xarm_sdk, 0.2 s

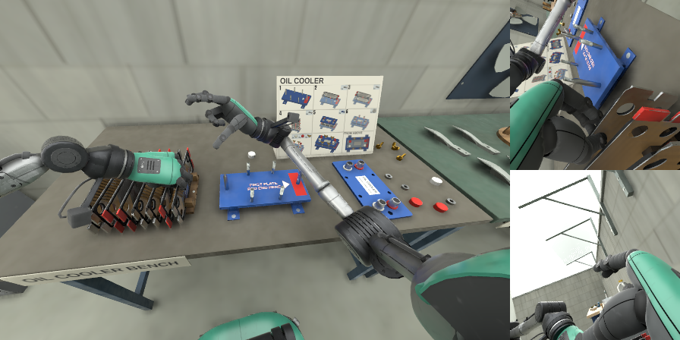R 509 -2 1100, -49 87 0, 64 36 68, 96, tips 15 -10 123, 24 104 125, 6 104 125, -10 40 66, -22 39 60. L 479 94 941, 44 -12 -89, 14 99 -6, 0, tips 15 -40 124, 24 -54 125, 7 -54 125, -10 -40 61, -21 -40 55. Base. Head -14 37. Camera 140 -21 1296, 69 -19 -70, -24 -97 3
right.set_servo_cartesian([509.3, -1.7, 1100.4, 90.0, -47.0, -150.7])
right.set_gripper_position(850)
right.move_thumb(15.1, -10.5, 123.3)
right.move_index(23.6, 103.6, 125.0)
right.move_middle(6.0, 104.0, 125.3)
right.move_ring(-10.1, 40.3, 66.4)
right.move_little(-21.6, 39.2, 59.9)
left.set_servo_cartesian([479.3, 94.2, 940.9, -176.1, 27.0, 173.4])
left.set_gripper_position(0)
left.move_thumb(15.3, -39.8, 123.7)
left.move_index(23.6, -53.9, 125.3)
left.move_middle(6.6, -53.9, 125.2)
left.move_ring(-9.7, -40.0, 60.9)
left.move_little(-21.0, -39.8, 55.3)
base.move(0.0, 0.0, 0.0)
head.move(-14.0, 37.1)

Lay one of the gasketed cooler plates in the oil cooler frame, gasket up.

right.set_servo_cartesian([509.3, -1.6, 1100.3, 90.0, -47.0, -150.7])
right.move_thumb(15.1, -10.8, 123.5)
right.move_index(23.6, 103.4, 125.0)
right.move_middle(6.0, 104.2, 125.3)
right.move_ring(-10.2, 40.5, 66.3)
right.move_little(-21.1, 38.8, 60.1)
left.set_servo_cartesian([479.8, 94.2, 942.3, -176.1, 26.5, 173.4])
left.move_thumb(17.1, -55.6, 117.1)
left.move_index(22.3, -46.4, 122.2)
left.move_middle(5.8, -46.2, 121.7)
left.move_ring(-9.7, -40.0, 59.2)
left.move_little(-20.9, -40.0, 53.6)
